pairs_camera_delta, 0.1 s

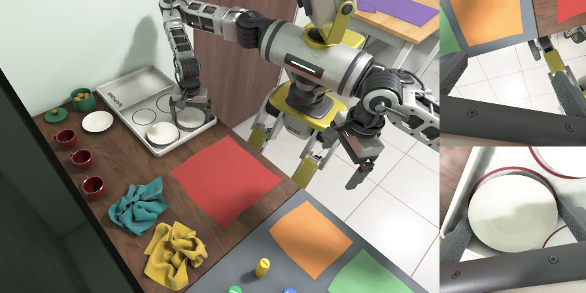R -103 -103 1038, -5 64 76, -100 -7 -1, 110. L 279 40 678, -5 65 76, -21 -75 62, 110. Base. Camera 750, 5 -65 -76

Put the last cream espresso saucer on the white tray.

R: position x=+0 y=-7 z=-8 rotation rx=+0.0 ry=+0.0 rz=-0.1 | L: position x=+0 y=+0 z=+0 | base forward=+0 left=+0 turn_left=+0.0
